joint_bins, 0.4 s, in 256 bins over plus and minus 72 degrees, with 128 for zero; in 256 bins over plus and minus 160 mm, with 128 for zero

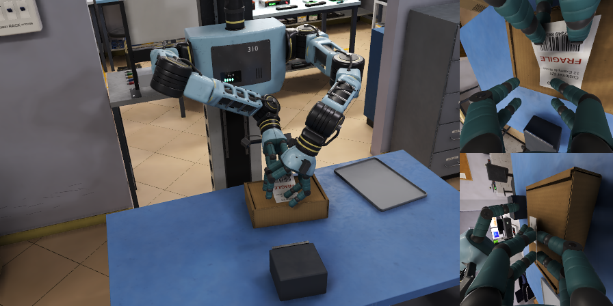R joints 101 8 -119 113 34 -90 -56, 507 1 821, 87 -8 -49, -48 4 -87, 0, tips 19 -5 131, 19 6 131, -19 6 130, -19 -6 130. L joints 86 10 -88 51 110 -70 -60, 592 -32 819, -1 -50 -87, 11 86 -49, 45, tips 19 28 130, 19 -33 132, -19 -33 131, -19 33 131. Torso joints 549. Base. Camera 1437 -311 1461, -85 16 -50, 22 97 -7

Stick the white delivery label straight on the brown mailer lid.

128 128 128 128 128 128 128 0 128 125 130 128 133 131 128 133 130 128 123 131 128 128 128 128 128 128 128 124 128 131 129 128 128 128 128 128 128 128 128 128 128 128 128 128
